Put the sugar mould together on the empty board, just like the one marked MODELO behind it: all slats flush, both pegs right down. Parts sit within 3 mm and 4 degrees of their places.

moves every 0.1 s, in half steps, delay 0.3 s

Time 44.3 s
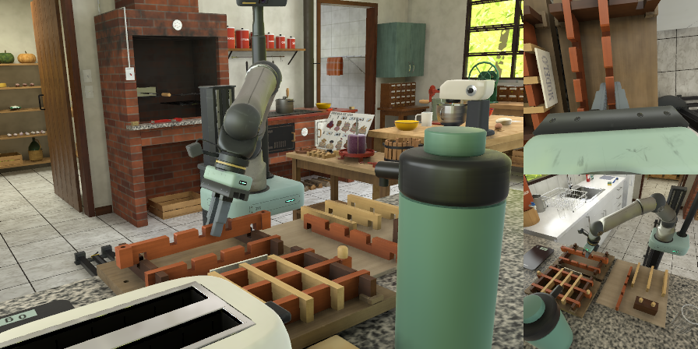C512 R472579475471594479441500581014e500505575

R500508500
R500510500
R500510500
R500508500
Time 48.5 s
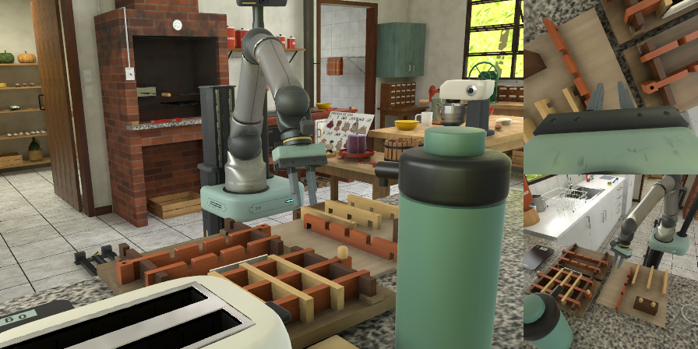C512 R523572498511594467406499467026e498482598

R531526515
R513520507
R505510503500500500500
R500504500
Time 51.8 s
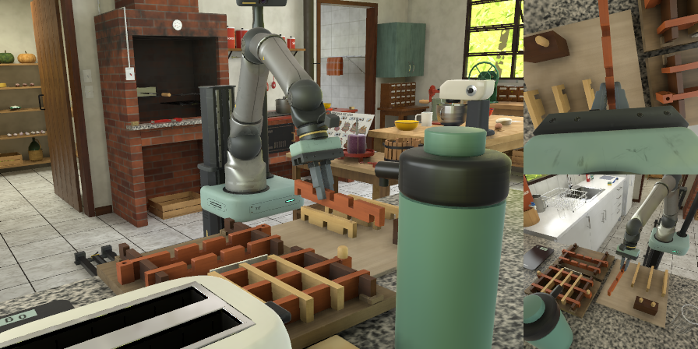C512 R533569501517594470413500450013e498482599

R411496485500558500500
R411500485499558502500
R413500485499556502500
R410502487500556500500
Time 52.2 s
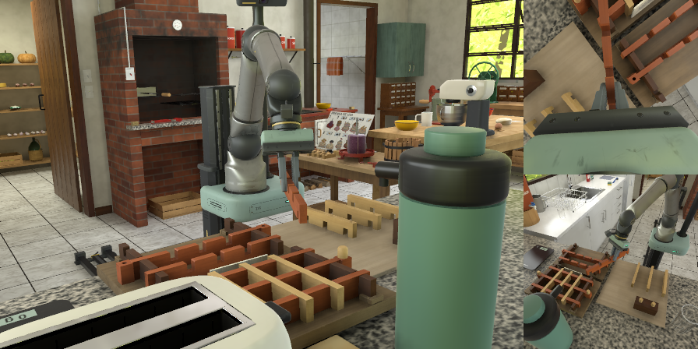C512 R510563496501594466400501498013e497480602

R410502487500558500500
R409506486500558500500
R406512487499556502500
R400526486499554502500
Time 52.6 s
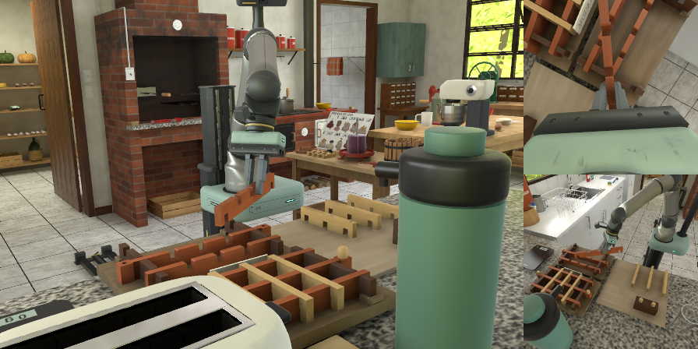C512 R490563493486594469409500542013e498482599

R404538487500548500500
R432546490500528500500
R464542495498510501500
R488528497
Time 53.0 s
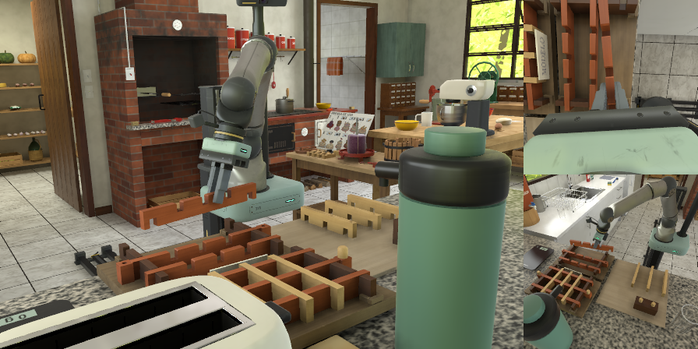C512 R469568490474594478435500576013e498488591

R498514499
R500506500
R502502501
hold
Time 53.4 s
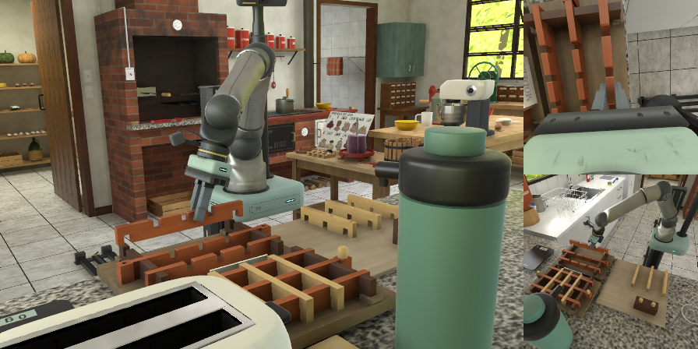C512 R462576489472594479442500581013e497493585

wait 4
R500502500
R498504499
R498508499
R498510499
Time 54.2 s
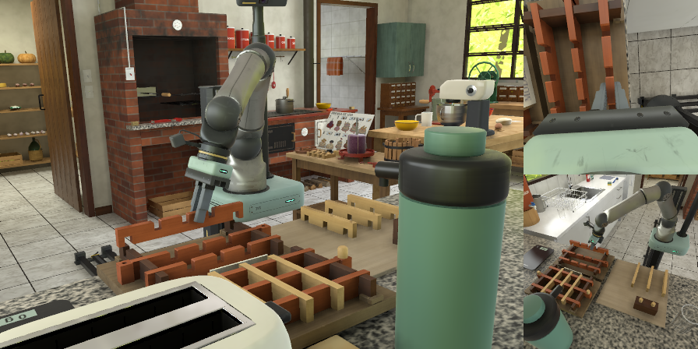C512 R462576489472594479441500581013e497493585

R500510500
R500510500
R500510500
R500510500
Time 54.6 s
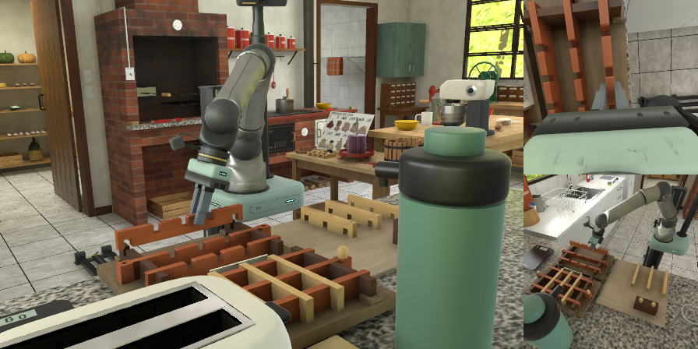C512 R462578489472594479441500581013e497493584

R500508500
R500508500
R500510500
R500510500
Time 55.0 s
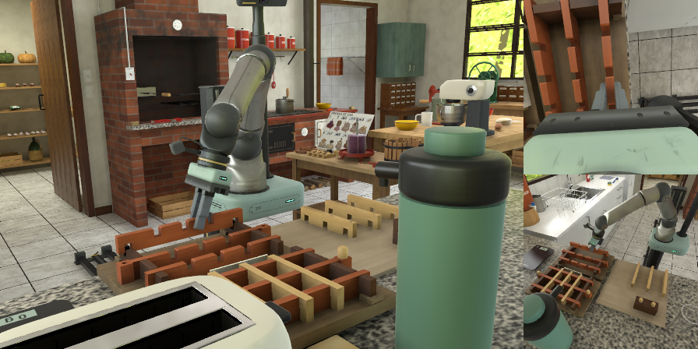C512 R462580489472594479441500581013e497494584

R500508500
R500508500
R500510500
R500510500
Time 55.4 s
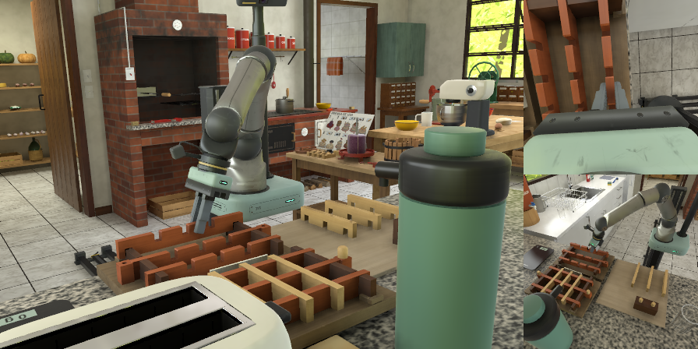C512 R462582488472594479441500581013e497495583

R500508500
R500510500
R500510500
R500510500
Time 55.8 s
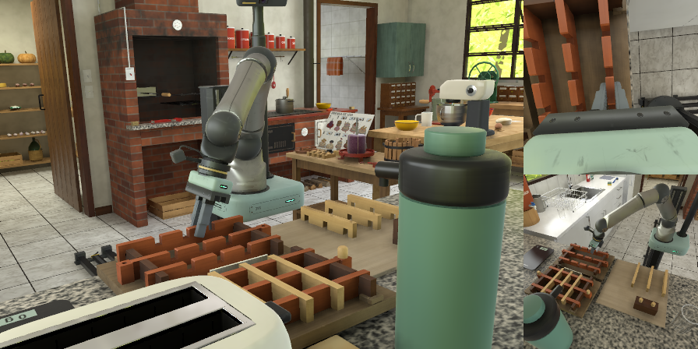C512 R462584489472594479441500581013e497495582

R500506500
hold
hold
R500502500500498500519
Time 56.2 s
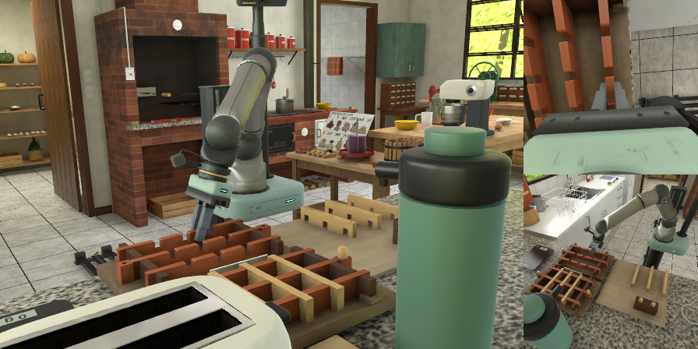C512 R462586488472594479441500581013e497496582

hold
R498502499500500500500
hold
hold
hold
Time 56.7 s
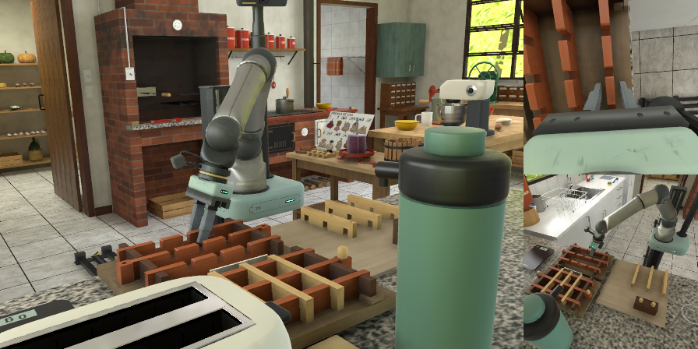C512 R462587488472594479441500581033e497496582

R500476500
R503452503500498500500
R521430514500490500500
R541424525500478500500
R562446539499462502500
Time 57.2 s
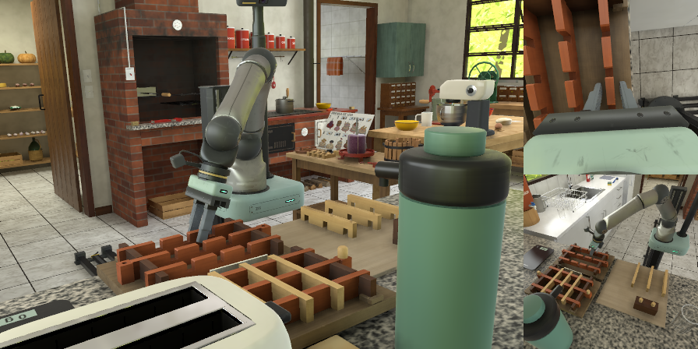C512 R462585488472594479441500581032e497496582

R576474549499452502500
R582490551500446500500
R578498550500446500500
R575502547500446500500
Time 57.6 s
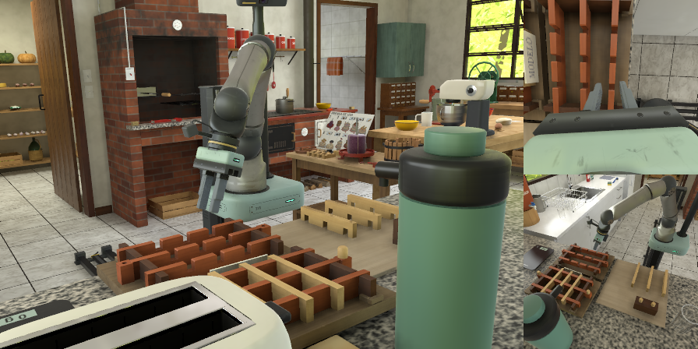C512 R470571494476594474428500569032e498486593

R575504547500446500500
R573504546500446500500
R573504546500446500500
R574504549500446500500
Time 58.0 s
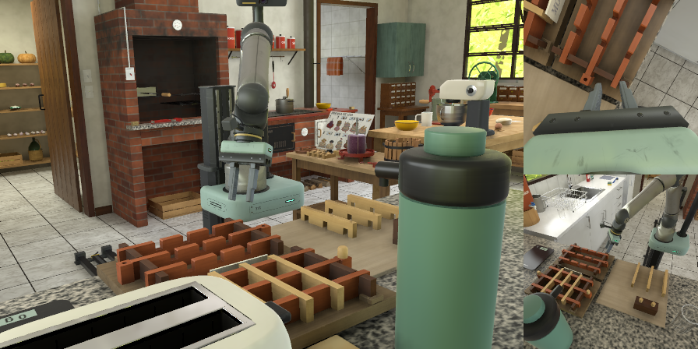C512 R485570504486593467408500539032e496477607

R574504549500446500500
R577506552500446500500
R579510552501446498500
R582520557501446498500
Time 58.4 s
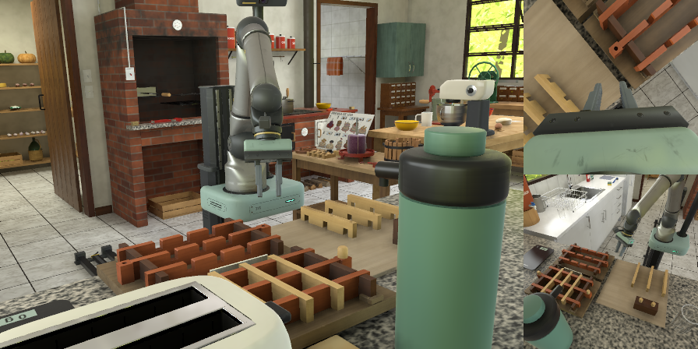C512 R504571516502593464400500493032e493472616

R579526554500450500500
R558528540500470500500
R530528520501490498500
R513520507
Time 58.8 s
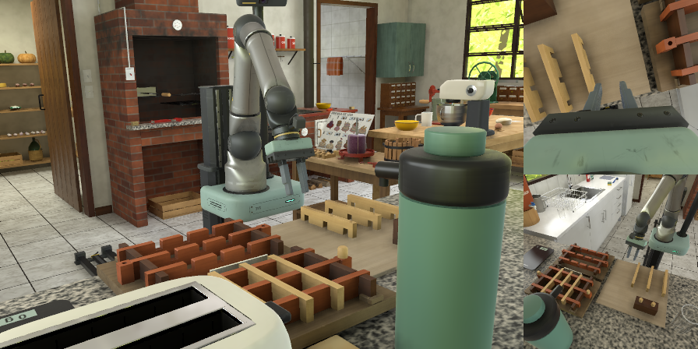C512 R521574528517593467412500453032e491470620

R503510503
R502504501
R500502500
hold
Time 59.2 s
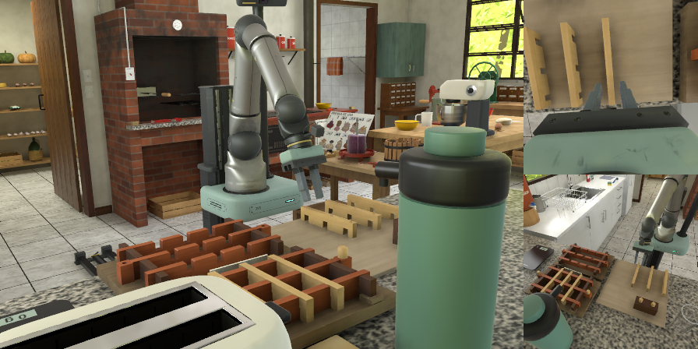C512 R530579533522593470419500441032e492471619

hold
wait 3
R504524491
R510546484
R511548482
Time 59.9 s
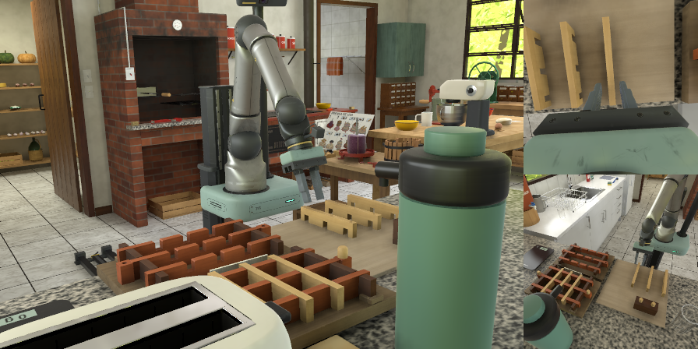C512 R530580534522593470419500441032e492471619

R509536488
R506524493
R503512497
R500504500
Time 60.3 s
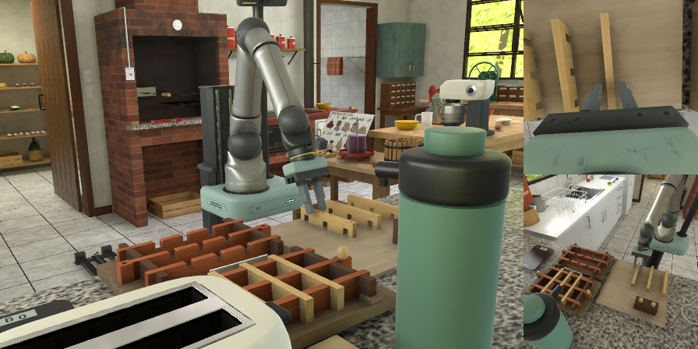C512 R532587531522593470419500441032e494474612

R500502500
R500502500500500500468
R500500500
hold
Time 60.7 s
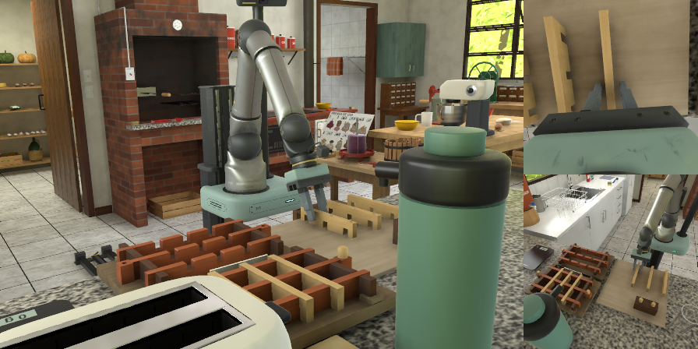C512 R533591530522593470419500441032e495475610

hold
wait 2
R500474500
R495448497
R467434477
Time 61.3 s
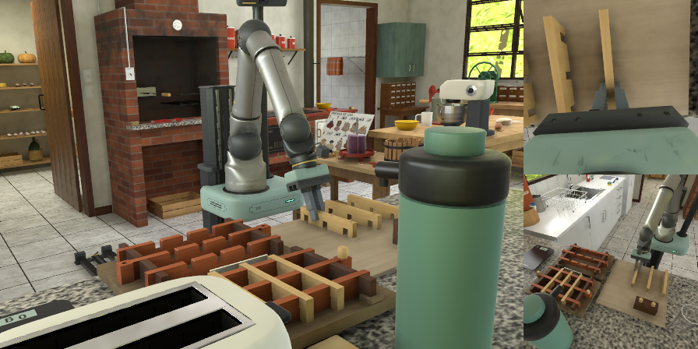C512 R533591530522593470419500441013e495475609

R435434450
R410450433
R400470426
R397484421
